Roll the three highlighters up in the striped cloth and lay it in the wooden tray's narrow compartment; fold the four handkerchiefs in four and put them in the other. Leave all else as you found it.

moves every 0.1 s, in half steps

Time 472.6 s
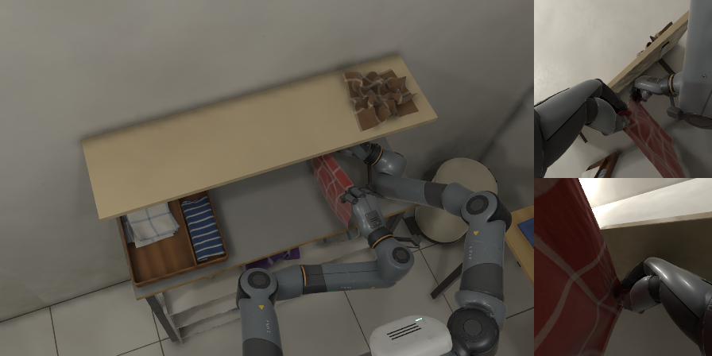C560 R548813463410526534476403510000t516544622i524555624m506553624r487549621e634775385 L566813414468567567528574439000t517457622i524443625m506445624r487450621e501800346

R496500499 Lt502490496
R498500499502500501500 Lt501495499i500506498m500502500
Lt501495498m500502499
hold
Lt501495498m500502499
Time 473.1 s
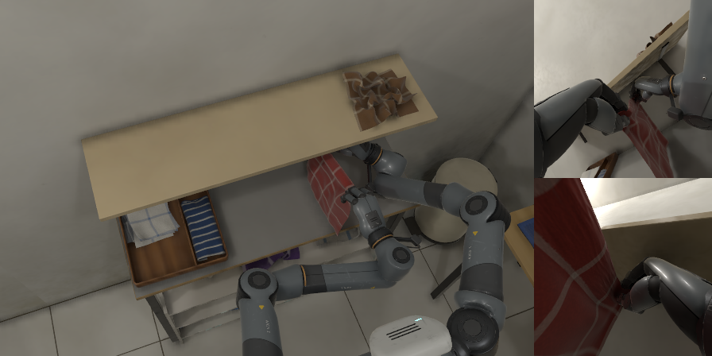C560 R548813463410526534476403509000t516544622i524555624m506553624r487549621e634775385 L566813414468567567528574439000t517457622i524443625m506446624r487450621e501800346

hold
hold
hold
hold
hold
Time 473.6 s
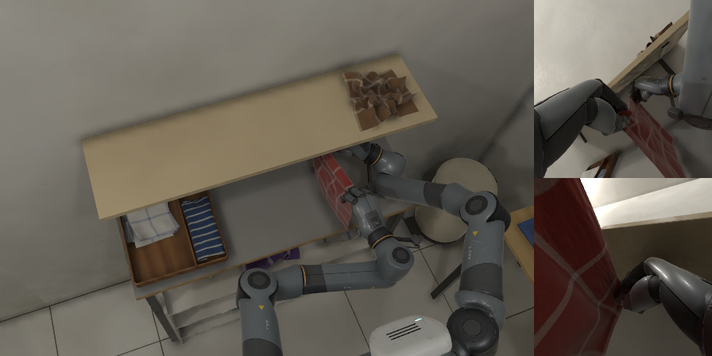C560 R548813463410526534476403509000t516544622i524555624m506553624r487549621e634775385 L566813414468567567528574439000t517457622i524443625m506446624r487450621e501800346

R489504496498500499500 L491504497
R477510492499500497500 L481510493
R464516487499500496500 L470518489501500498500
R459522485498500493500 L462522487e463506491
R455526484496500492500 L459528485e462506488
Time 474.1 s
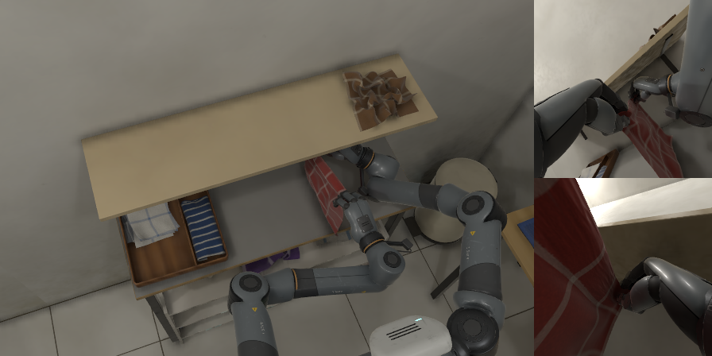C560 R541816460410529534473404510000t516544622i524555624m506553624r487549621e632776385 L560817412469567567529574440000t517457622i524443625m506446624r487450621e495801344

R454526486496500492500 L459528483e462508487
R459528485497500490500 L461530484498498499500
R459530485496500488500e480496503 L462532487496496499500
R460530486494500487500 L462534487496496499500
R460532486495500485500 L460534486498494499500
